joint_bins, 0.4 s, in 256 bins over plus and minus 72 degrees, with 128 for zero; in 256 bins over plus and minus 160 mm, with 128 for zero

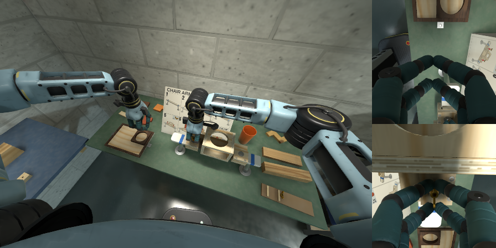R joints 82 15 -94 90 -97 84 85, 445 5 198, -1 0 -100, -98 18 1, 0, tips 19 -6 130, 19 8 130, -19 7 131, -19 -7 131. L joints 115 55 -123 111 -81 74 38, 447 239 252, 0 0 -100, 98 -21 0, 0, tips 19 5 130, 19 -8 130, -19 -9 130, -19 5 130. Torso joints 863. Base. Camera 128 9 696, 62 7 -78, 11 -99 0

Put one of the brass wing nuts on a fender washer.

128 128 128 129 128 128 128 30 128 119 129 128 139 130 128 139 130 128 118 130 128 128 128 128 128 128 128 0 128 128 128 128 128 128 128 128 128 128 128 128 128 128 128 128
